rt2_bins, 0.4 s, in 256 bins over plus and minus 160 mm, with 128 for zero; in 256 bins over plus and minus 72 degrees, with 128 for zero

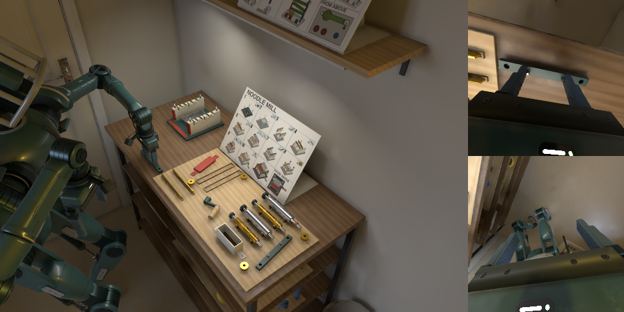R 281 -266 1114, -1 0 -100, -26 -97 0, 110. L 361 278 832, 0 0 -100, -50 87 0, 70. Base. Camera 576 -932 1854, 9 75 -65, 99 -12 0

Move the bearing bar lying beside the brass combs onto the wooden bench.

0 128 128 128 128 128 128 0 128 128 124 128 128 128 115 128 128 128
